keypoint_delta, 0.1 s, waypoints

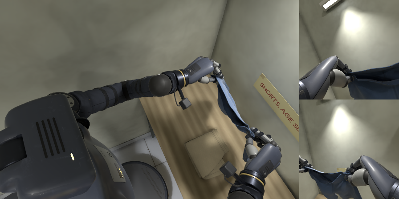R 254 600 182, 3 58 82, 86 -43 27, 0, tips 16 40 125, 22 54 127, 3 48 126, -12 47 122, -27 49 109. L 189 600 387, 70 70 14, -59 67 -45, 0, tips 15 -39 125, 21 -52 126, 2 -47 125, -12 -47 122, -27 -49 110. Base. Camera 1916, -8 89 46, 100 9 0

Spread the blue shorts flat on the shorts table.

R527552512497500499497500499t503538480i497478490m502489493l500502500 L526552511496505499502499503t505463481i498523489m503510494r500499500l500500500 B500500500
